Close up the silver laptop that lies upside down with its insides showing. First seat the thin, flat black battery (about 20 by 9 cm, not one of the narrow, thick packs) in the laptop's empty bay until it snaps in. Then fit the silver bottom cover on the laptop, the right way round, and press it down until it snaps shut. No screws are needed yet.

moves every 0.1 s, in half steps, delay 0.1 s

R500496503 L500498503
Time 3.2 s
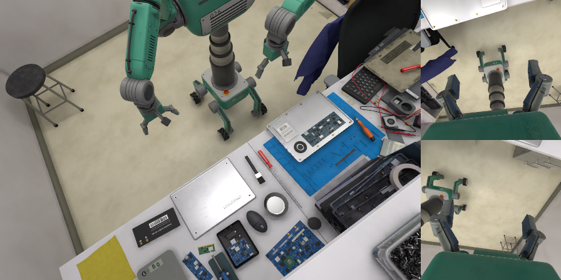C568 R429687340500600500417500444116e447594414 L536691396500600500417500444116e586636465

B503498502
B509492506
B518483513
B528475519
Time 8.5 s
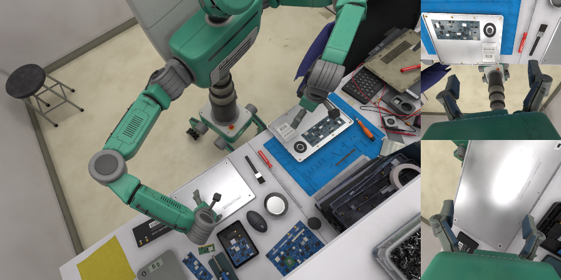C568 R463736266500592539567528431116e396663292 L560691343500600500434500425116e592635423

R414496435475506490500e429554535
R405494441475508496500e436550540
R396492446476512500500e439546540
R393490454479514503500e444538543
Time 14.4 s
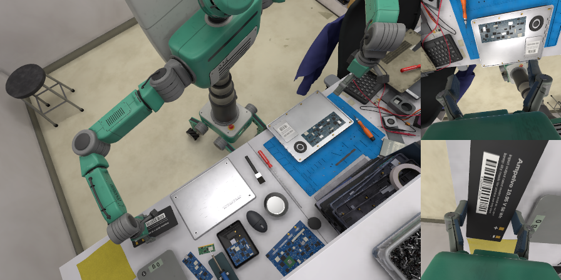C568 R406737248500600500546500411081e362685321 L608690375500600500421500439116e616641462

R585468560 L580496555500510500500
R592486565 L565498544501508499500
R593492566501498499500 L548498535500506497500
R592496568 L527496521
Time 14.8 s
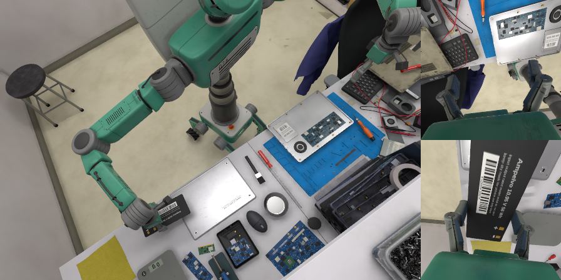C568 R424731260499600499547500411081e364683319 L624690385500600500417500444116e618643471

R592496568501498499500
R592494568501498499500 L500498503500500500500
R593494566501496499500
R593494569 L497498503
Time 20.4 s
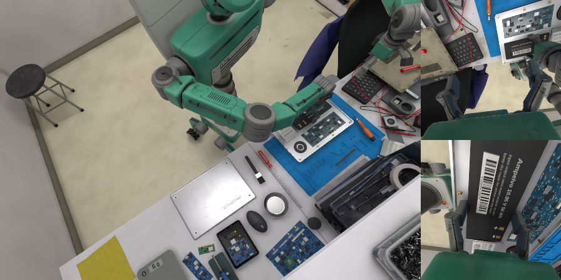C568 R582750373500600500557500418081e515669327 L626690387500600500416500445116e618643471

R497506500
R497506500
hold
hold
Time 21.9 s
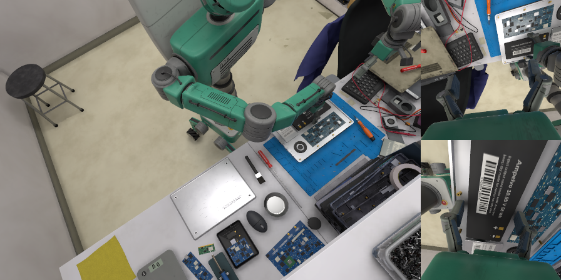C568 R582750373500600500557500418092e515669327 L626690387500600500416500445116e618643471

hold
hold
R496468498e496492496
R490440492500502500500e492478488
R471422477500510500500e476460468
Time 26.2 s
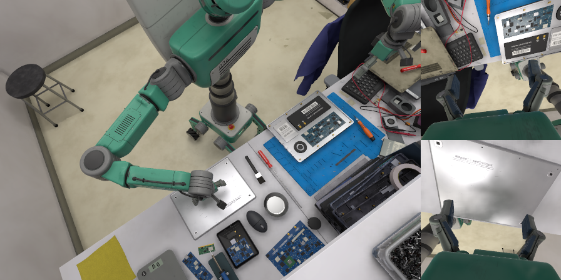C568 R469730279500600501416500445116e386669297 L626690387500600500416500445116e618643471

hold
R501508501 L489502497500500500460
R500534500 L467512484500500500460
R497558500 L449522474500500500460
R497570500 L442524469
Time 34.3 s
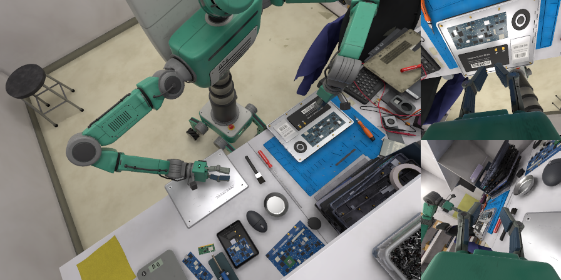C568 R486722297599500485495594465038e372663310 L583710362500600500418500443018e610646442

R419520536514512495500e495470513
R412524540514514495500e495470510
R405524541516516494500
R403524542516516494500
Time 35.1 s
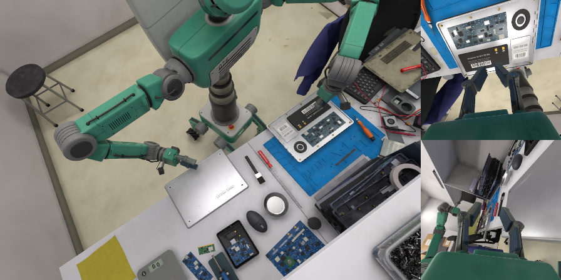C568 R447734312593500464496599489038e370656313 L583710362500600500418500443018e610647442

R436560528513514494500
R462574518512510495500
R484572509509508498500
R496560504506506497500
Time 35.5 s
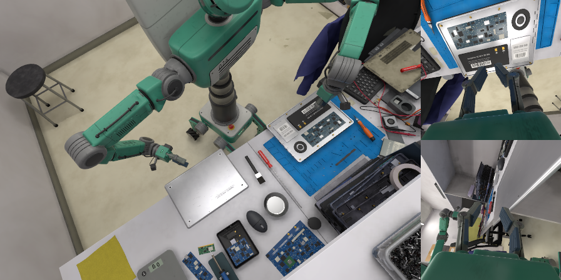C568 R438748316590500457499600498038e373671308 L583710362500600500418500443018e610647442

R500540503504504499500
R500526503
R501510501
hold
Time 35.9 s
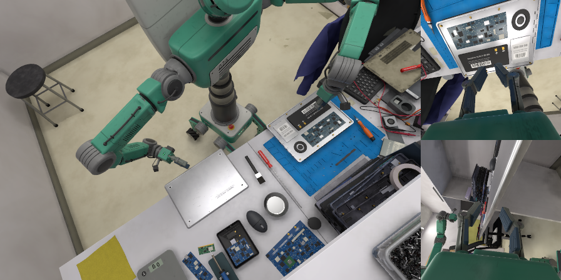C568 R438755316589500455500600500038e375679306 L583710362500600500418500443018e610647442

hold
R500496503
R503496503
R519496494
R535496485
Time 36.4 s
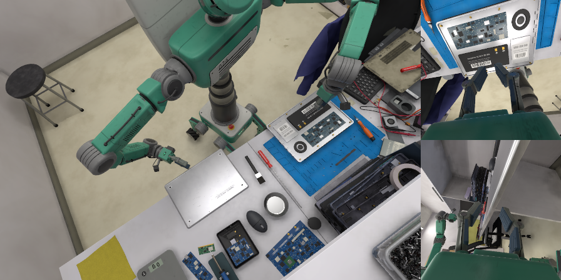C568 R439755316589500455500600500038e375679306 L583710362500600500418500443018e610647442

R543496479
R543498479
R538498482
R529496487
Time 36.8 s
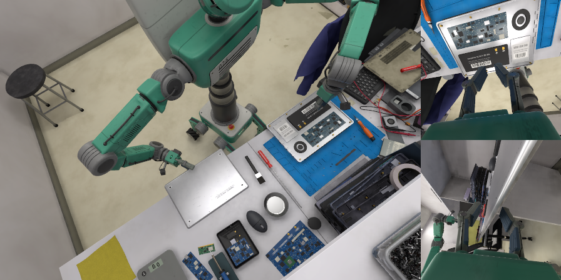C568 R448755311589500455500600500038e375679306 L583710362500600500418500443018e610647442

R514496495
hold
R500496503
R500496503500500500461
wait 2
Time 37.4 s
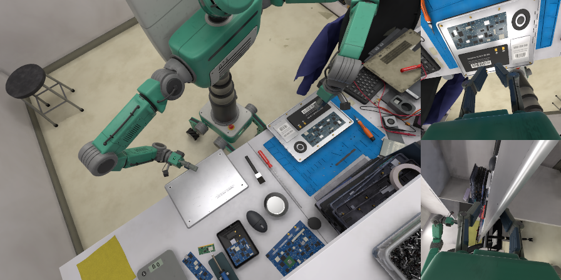C568 R450755310589500455500600500038e376679306 L583710362500600500418500443018e610647442

hold
hold
hold
hold
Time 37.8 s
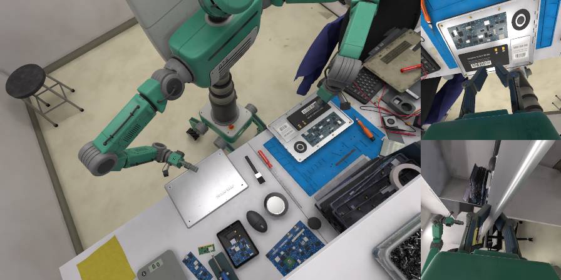C568 R450755310589500455500600500002e376679306 L583710362500600500418500443018e610647442

hold
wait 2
R500492503496500493500
R500488503494500487500
R501484501489500483500
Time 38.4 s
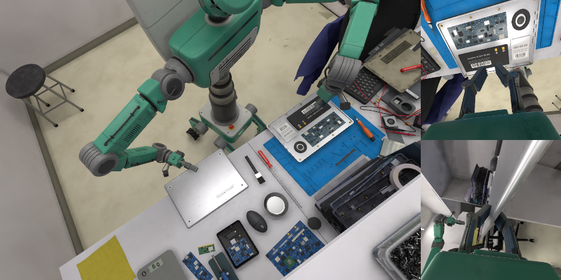C568 R450754310589495455504600498002e376681305 L583710362500600500418500443018e610647442

R501480501490500480500
R500474503488500478500
R500466503487502477500
R500448503487502477500
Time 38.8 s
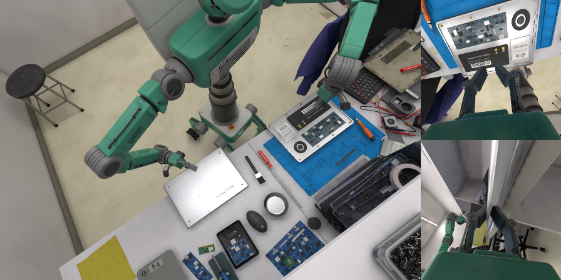C568 R450748310587476456521597489002e378686304 L583710362500600500418500443018e610647442

R504434504490500480500
R523430517494498487500
R547438530496500493500
R574460546497500497500
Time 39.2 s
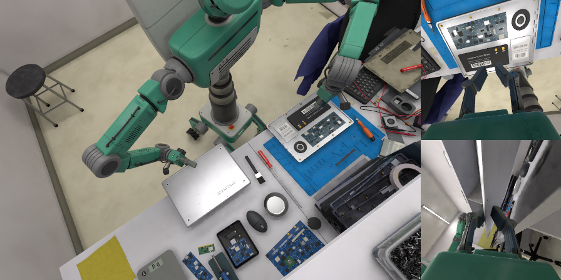C568 R455737313584468457529595486002e377682304 L583710362500600500418500443018e610646442

R590482556e526556490
R598496560e536578489
R596500561e546586491
R599498561e554588491
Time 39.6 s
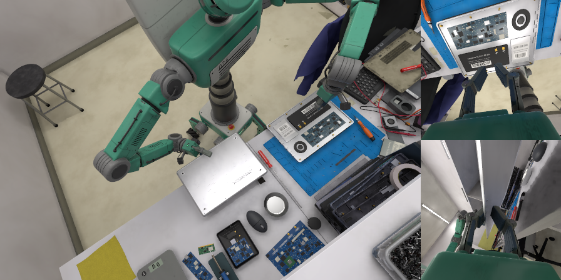C568 R474735324584468457529595486002e385697302 L583710362500600500418500443018e610647442

R598498562e558588496
R598498562
R598500562
R599498561499496501500
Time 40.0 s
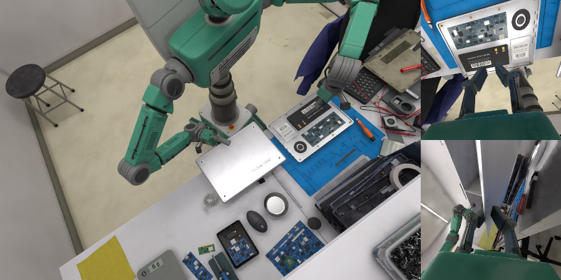C568 R495735337584467457529595486002e399717303 L583710362500600500418500443018e610646442

R599500561e585582519
R596500561e587578527
R596500561e591574534
R599498561e596564537
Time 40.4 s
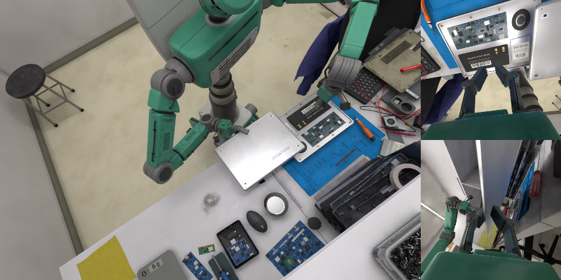C568 R515736349585468458529595486002e418734308 L583710362500600500418500443018e610647442

R599500561e597558541
R598500562e598550545 L500498503
R598500562e596542548
R598498560500498500500e594534552
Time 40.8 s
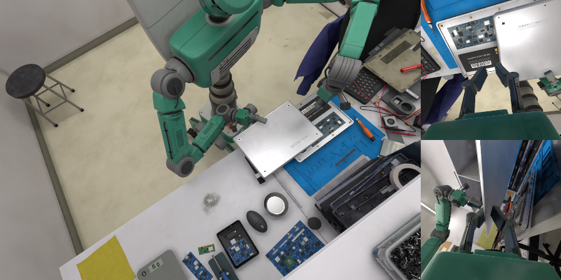C568 R536736362585468458529595486002e439745318 L583710362500600500418500443018e610646442

R598500560e591528552
R594500558e587522553
R585500555e580514552
R576500547e569508546
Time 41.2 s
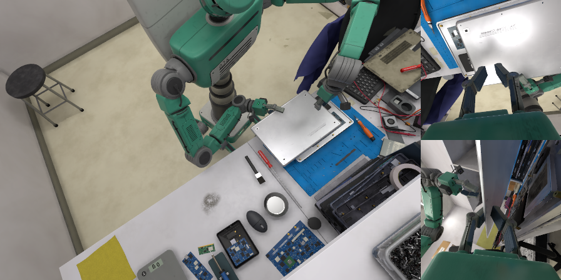C568 R556736374585468458529595486002e457750330 L584710362500600500418500443018e610646442

R566500540e559504541
R554500532e547500533
R541500527e536498527
R528500518e525498518
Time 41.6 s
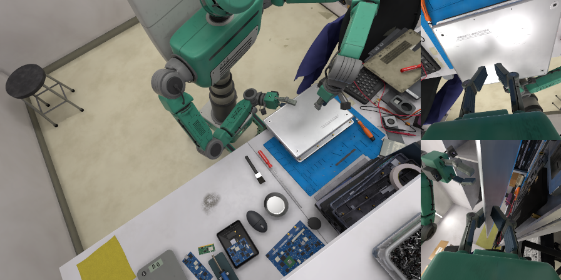C568 R568736381585468459529595486002e467751338 L584710362500600500418500443018e610646442

R518498511499498499500e515498511
R507498505
R500496503
hold
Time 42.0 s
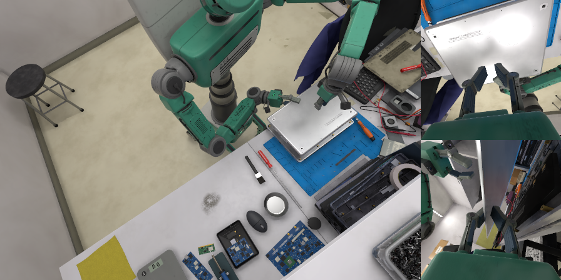C568 R570737382585468459529595487002e469750340 L584710362500600500418500443018e610646442

R499496501
R500498500499500501500
R500502497503500506500
R500506497508500512500 L499500499500500500540
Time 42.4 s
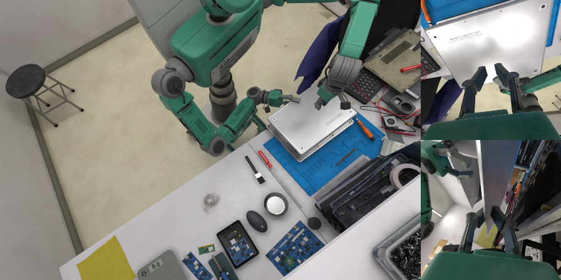C568 R571737382586470459527595487002e469750340 L584710362500600500418500443018e610646442

R500510497512500516500 L505518487500500500540
R500510497513502518500 L512540478500500500540
R500508497513500520500 L517554468500500500540
R499506499515500522500 L518556467499500499540
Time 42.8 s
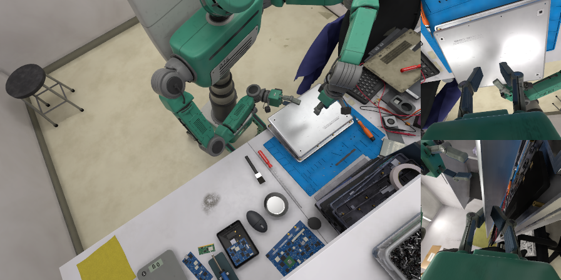C568 R571740382589486457514599497002e468751341 L586718358499600501418500443059e609651438

R497506500514500525500 L517556468499500499540
R497508503514500525500e495506510 L517558468499500499540
R499510501512498525500e497506508 L517558468500500500518
R497512500510498523500 L516556470
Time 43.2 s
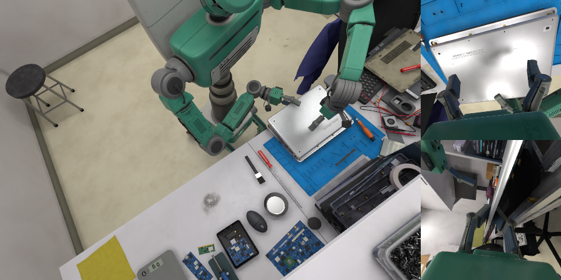C568 R571742382590506457496600507002e467753343 L590730351499600501418500443116e607659432

R499510499509500522500 L514550477
R499510499506500519500 L509546483
R499508501502500514500 L503544492
R499506501501500510500 L500542497
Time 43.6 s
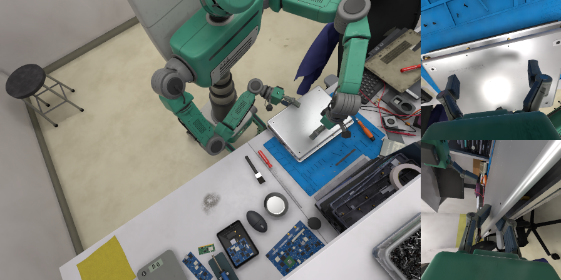C568 R571745382589520458483598512002e468753343 L593741347499600501418500443116e605666428

L499536501
L499526501
R499498499 L497518500
L497512500
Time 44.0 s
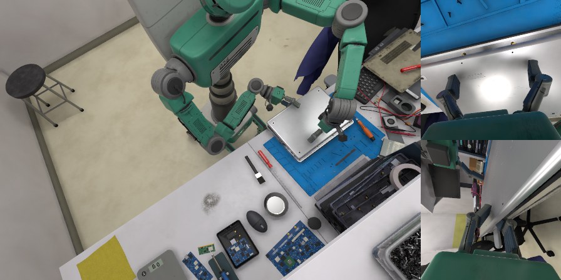C568 R571745382588522458481597512002e468753343 L593748347500600501418500443116e605669427

L499506501
R499496501499500501500
hold
hold
hold
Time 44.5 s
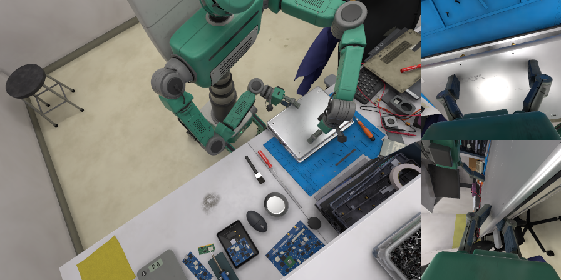C568 R571746382588523459481597513002e468752343 L593749347500600500418500443116e605670427

hold
R497496500
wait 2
R497494500500500500510
R497490500500500500512
R497488500
R497488503
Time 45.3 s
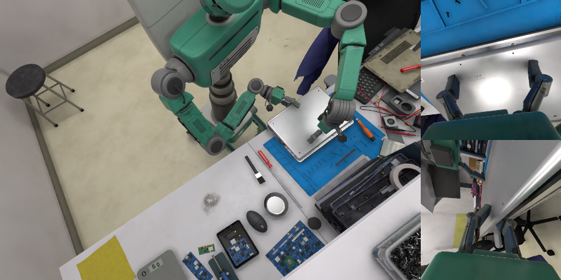C568 R571745381588523459481597513002e468752343 L593748347500600500418500443116e605670427

R491490511
R485494519
R483496523
R482496525e495508518
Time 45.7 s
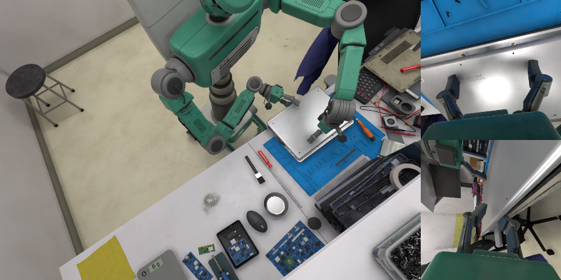C568 R569744384588523459481597513018e468753344 L593749347500600500418500443116e605670427

R483496523
R486500521
R491504511 L499504501
R496510504
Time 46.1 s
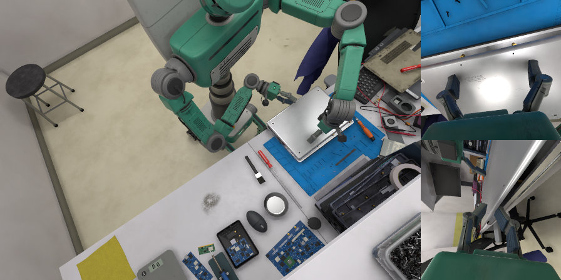C568 R566744388588523459481597513018e467754347 L593749347500600500418500443116e605670427

R497514500 L499506501
R497516500
R499514499 L499506501
R497512503
